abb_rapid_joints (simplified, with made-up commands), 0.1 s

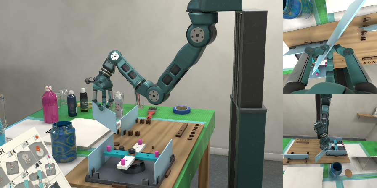R joints 23 30 102 34 -105 140, 528 -127 234, 2 -1 -100, -83 -56 -1, 0, tips 0 -11 153, 6 4 151, -6 4 150. Torso joints 713. Base. Camera 232 1608 753, 6 -97 -25, -100 -6 -3
MoveAbsJ [23.1,30.5,102.5,33.8,-104.5,139.7], v10, fine, tool0;
g_MoveTo 0.3;
Set_thumb [0.0,-11.0,153.1];
Set_index [6.1,3.5,151.3];
Set_middle [-6.3,3.6,150.1];
Set_torso [713.1];
Set_base [0.0,0.0,0.0];

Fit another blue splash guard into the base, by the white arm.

MoveAbsJ [17.8,27.2,108.5,35.2,-107.1,141.5], v300, fine, tool0;
g_MoveTo 11.7;
Set_thumb [0.0,11.0,140.9];
Set_index [-14.8,-8.4,135.4];
Set_middle [12.6,-7.3,136.1];
